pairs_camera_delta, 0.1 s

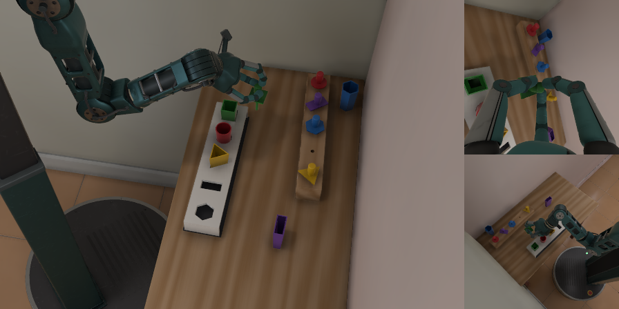R 65 -171 1614, 75 22 63, 51 42 -75, 14, tips 0 -17 152, 9 5 149, -16 9 152. Base. Camera 2247, 0 -56 -83

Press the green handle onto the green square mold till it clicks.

position x=-43 y=-16 z=+20 rotation rx=+0.0 ry=-3.3 rz=-4.5 grip=-14 thumb thumb_x=+0 thumb_y=+10 thumb_z=-5 index index_x=-5 index_y=-3 index_z=-3 middle middle_x=+12 middle_y=-9 middle_z=-7 | base forward=+0 left=+0 turn_left=+0.0
